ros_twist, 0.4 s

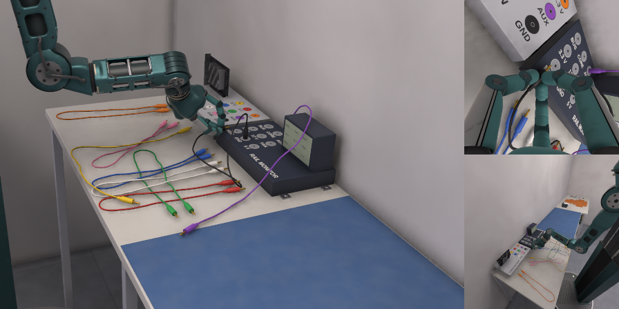R 487 -191 56, 67 -31 -68, -5 -93 37, 7, tips 0 -13 152, 8 4 151, -12 7 152. Base. Camera -589 -1072 677, 71 54 -45, 63 -77 6

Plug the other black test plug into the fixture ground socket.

twist: {linear: {x: -0.003, y: 0.000, z: -0.011}, angular: {x: -0.07, y: -0.14, z: 0.00}}
gripper: {position: 0.011}
thumb: {thumb_x: 0.000, thumb_y: -0.009, thumb_z: 0.004}
index: {index_x: 0.005, index_y: 0.004, index_z: 0.000}
middle: {middle_x: -0.011, middle_y: 0.007, middle_z: 0.004}
cmd_vel: {linear: {x: 0.000, y: 0.000}, angular: {z: 0.000}}
